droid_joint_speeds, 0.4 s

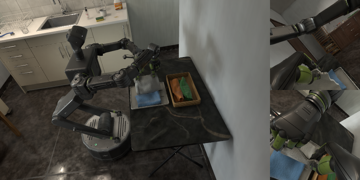R joints 103 16 -87 63 105 -93 -41, 536 -80 175, -1 -44 -90, 0 90 -44, 1, tips 15 37 125, 24 52 126, 6 54 127, -10 43 56, -22 42 51. L joints 77 33 -74 105 114 -37 -33, 416 -84 165, 0 -55 -83, -1 83 -55, 1, tips 14 -35 126, 25 -50 126, 7 -52 127, -10 -43 56, -22 -41 51. Torso joints 256. Base. Camera 525 -1177 1029, -10 74 -66, 99 0 -15

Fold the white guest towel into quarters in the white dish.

[-0.05, 0.00, -0.08, 0.02, -0.11, 0.00, -0.02, 1.00, 0.000, 0.000, 0.000, 0.000, 0.000, 0.000, 0.000, 0.000, 0.000, 0.000, 0.000, 0.000, 0.000, 0.000, 0.000, -0.36, -0.07, 0.15, -0.09, 0.11, 0.10, -0.41, 1.00, 0.000, 0.000, 0.000, 0.000, 0.000, 0.000, -0.002, 0.003, -0.002, 0.000, 0.000, 0.000, 0.000, 0.000, 0.000, 0.000, 0.000, 0.000, 0.000]
